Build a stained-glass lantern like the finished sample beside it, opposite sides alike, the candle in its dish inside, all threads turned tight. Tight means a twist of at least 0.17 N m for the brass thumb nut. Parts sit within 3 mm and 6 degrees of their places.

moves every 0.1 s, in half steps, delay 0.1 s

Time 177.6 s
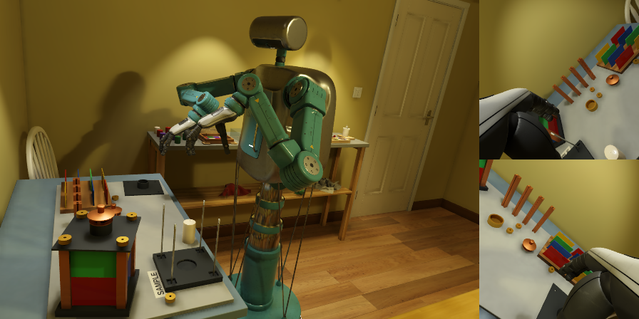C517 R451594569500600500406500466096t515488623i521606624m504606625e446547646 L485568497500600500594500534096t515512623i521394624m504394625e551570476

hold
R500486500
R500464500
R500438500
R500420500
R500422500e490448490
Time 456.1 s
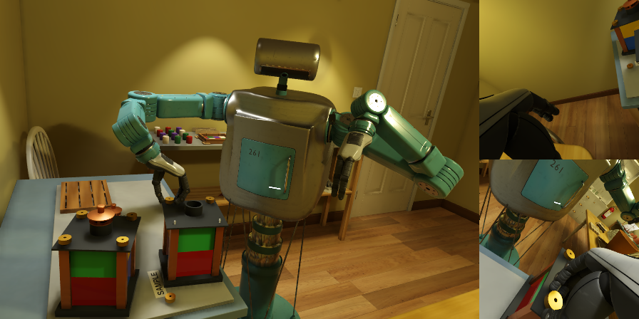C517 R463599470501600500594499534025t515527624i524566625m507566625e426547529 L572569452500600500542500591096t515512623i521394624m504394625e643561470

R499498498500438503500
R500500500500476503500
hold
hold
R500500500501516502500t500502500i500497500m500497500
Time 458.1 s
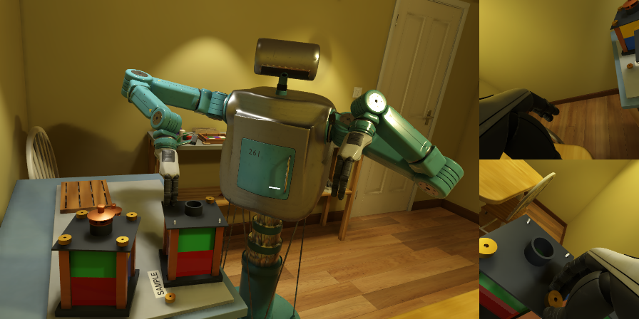C517 R463599470500600501516501401018t514530624i524563625m506562625e415533551 L572569452500600500542500591096t515512623i521394624m504394625e643561470

R499500498500596500500
R499500498498602501500e537490428
R499500498498606501500
R499500498500608500500e557496415
R499500498500608500500t503510497
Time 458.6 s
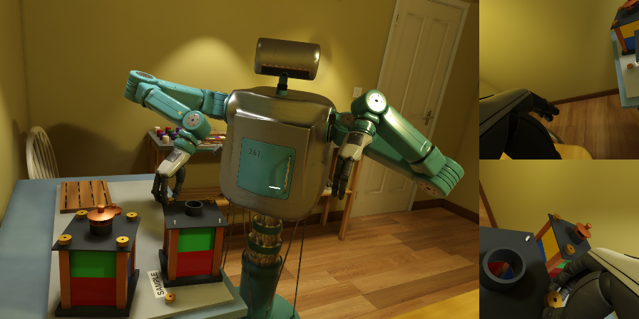C517 R463598470500600500432500427018t514530624i524562625m506562625e423533536 L573569452500600500542500591096t515512623i521394624m504394625e643561470

R499500498501606502500e564500427
R500500500501606502500e576468435
R500500500500606500500e576458445
R499500498500608500500e567476455
R499498498500604500500
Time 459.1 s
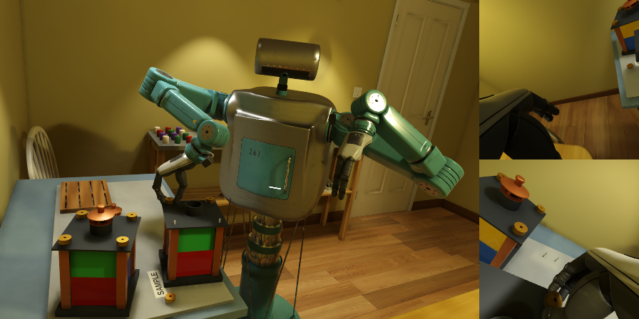C517 R463599470500600500401500515017t515529624i524562625m506562625e441528518 L573569452500600500542500591096t515512623i521394624m504394625e643561470

R500498500500570500500e529508479
R500500500500530500500
hold
hold
R499500498500484500500t502508498i499496498
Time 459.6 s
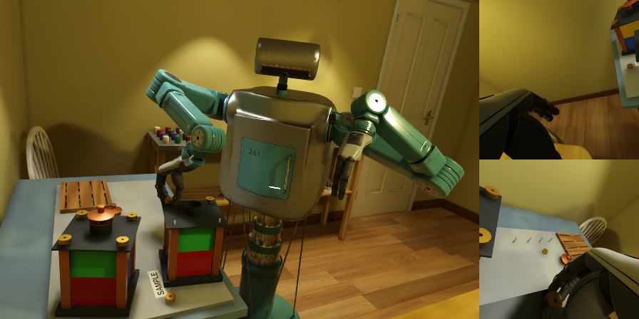C517 R463599470500600500416500555018t515530624i524562625m506562625e448529513 L572569452500600500542500591096t515512623i521394624m504394625e643561470

R499500498499464498500t501503499i500499499m500499499
R497498500499434498500t500499500i500501500m500501500
R497498500500408500500
R500500500500394500500t499499500i500502500m500502500e459472542
R501500502500392500500t499499500i500502500m500502500
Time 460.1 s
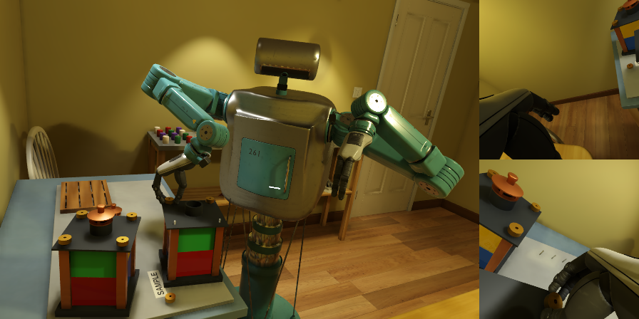C517 R462598470500600500400500503021t515527624i523563625m506563625e443526517 L572569452500600500542500591096t515512623i521394624m504394625e643561470

R501500502500392500500
R498500501500392500500e436494571
R500500500502394499500i500502500m500502500
R501500502502394499500t500501500e441502582
R500502500499392498500
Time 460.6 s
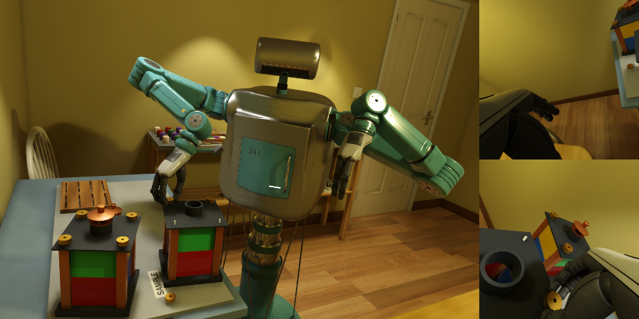C517 R463598470500600501444500417025t515526624i524566625m506566625e427522534 L572569452500600500542500591096t515512623i521394624m504394625e643561471

R497500500499396498500e460508571
R497498500500412500500m501500500e480492548
R500498500502430499500
R500500497502438499500
R497500497499438498500e489524509
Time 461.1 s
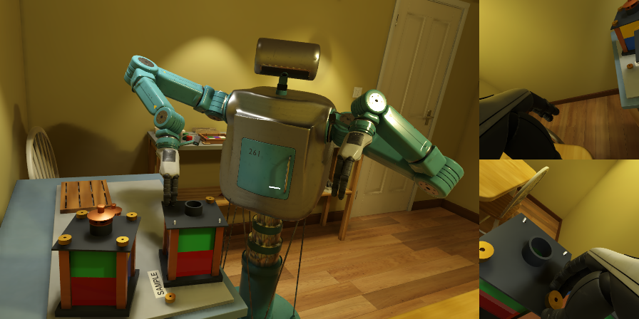C517 R463598471499600501522501403025t515527624i524567625m507567625e419522549 L572569452500600500542500591096t515512623i521394624m504394625e643561470

R497500497497438500500e479556509
R497502500500436500500e480574504
R500500500500432500500e486580493
R501500502500418500500e500576472
R498502501500404500500
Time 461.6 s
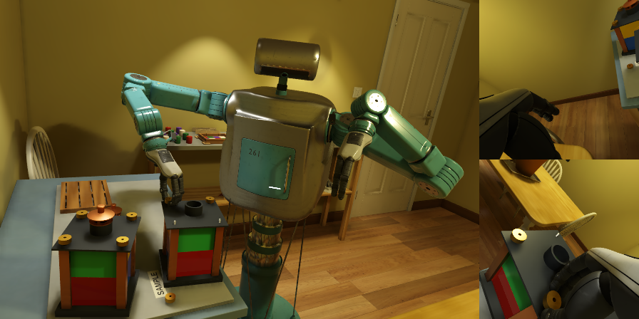C517 R462598470500600500573500432025t515527624i524567625m507566625e415536550 L572569452500600500542500591096t515512623i521394624m504394625e643561470

R500500500500396500500
R502500499500392500500
R503500500500390500500e557510409
R502500499498390501500
R500500500498392501500e570490419
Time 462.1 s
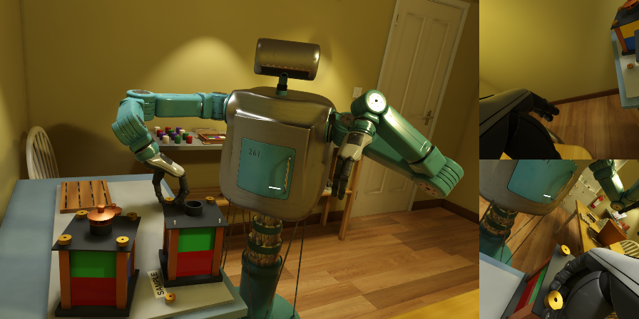C517 R463598470501600500598499522025t515527624i524567625m507566625e424546532 L572569452500600500542500591096t515512623i521394624m504394625e643561470

R500502500500400503500
R499498498500436503500
hold
R497500500500496503500
hold
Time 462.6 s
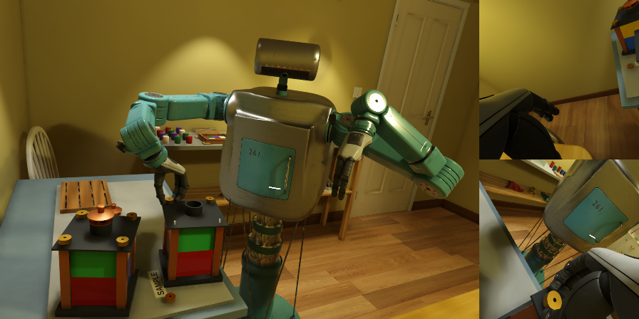C517 R463598470501600500569499572025t515527624i524567625m507566625e437546518 L572569452500600500542500591096t515512623i521394624m504394625e643561470

hold
R500500500500516503500t500502500i500498500m500497500
R500500500500536503500t500505500i500496500m500495500
R498500501500564500500i500496500m500495500e456494541
R498502501500590500500t500499500i500496500m500499500
